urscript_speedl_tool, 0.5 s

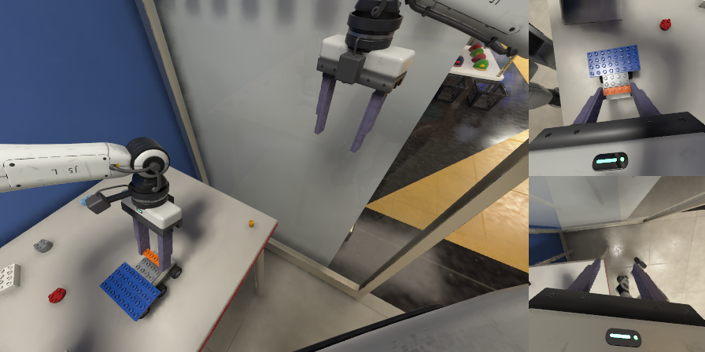R 152 256 355, 0 100 0, 71 0 -71, 76. L -262 488 195, -20 93 -32, -86 0 52, 63. Base. Head -15 47. Camera 565, 0 73 68, 100 0 0

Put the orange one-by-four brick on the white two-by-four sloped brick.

speedl(in_tool([0.000, 0.000, 0.000, 0.00, 0.00, 0.00]), a=5) # right
rq_move(104) # right
speedl(in_tool([0.001, 0.001, -0.003, 0.00, 0.00, 0.00]), a=5) # left
rq_move(150) # left
set_base([0.000, 0.000, 0.000])
set_head([0.00, 0.00])
